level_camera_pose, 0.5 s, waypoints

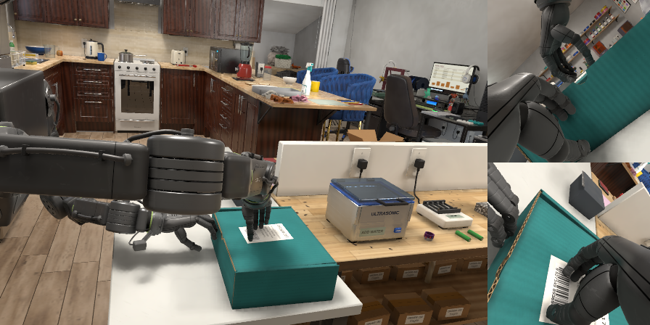R 56 423 776, 10 100 0, 7 0 100, 38, tips 13 14 105, 17 64 105, 3 65 105, -11 65 102, -23 66 92. L -51 469 790, 65 74 17, -72 67 -18, 34, tips 13 -16 105, 18 -62 105, 3 -63 105, -11 -63 102, -23 -64 92. Base. Camera 1302, 3 31 95, 100 -9 0
R514606444510600500507500600038t500500500i500500500m500500500r500500500l500500500 L487617448565574517428567482034t500500500i500500500m500500500r500500500l500500500 B500500500

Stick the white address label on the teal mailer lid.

R512606443510600499506500600038i501500500r500499500 Lm500499500
